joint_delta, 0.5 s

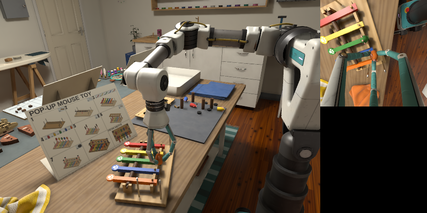R joints 99 8 -106 84 -82 75 120, 477 120 118, 0 1 -100, -70 71 1, 19, tips 0 -15 198, 15 9 198, -13 8 199. Torso joints 337. Base. Camera 313 690 612, 23 -87 -44, -97 -23 -4

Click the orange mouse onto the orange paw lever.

R473428495408499486614515t500527489i463477479m536478480 B500500500
